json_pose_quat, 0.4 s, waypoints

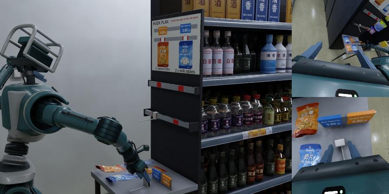R 474 -278 47, 54 8 -84, 15 -99 0, 46. L 184 466 484, 76 -43 -49, -32 -90 29, 110. Base. Camera -232 -1504 649, 50 85 -15, 86 -50 0
{"right": {"position": [0.474, -0.278, 0.047], "rotation": [0.022, -0.956, -0.070, -0.283], "gripper": 0.046}, "left": {"position": [0.184, 0.466, 0.484], "rotation": [0.208, 0.859, -0.074, 0.462], "gripper": 0.110}, "base": [0.000, 0.000, 0.000]}

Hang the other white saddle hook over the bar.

{"right": {"position": [0.477, -0.277, 0.043], "rotation": [0.022, -0.957, -0.069, -0.281]}}
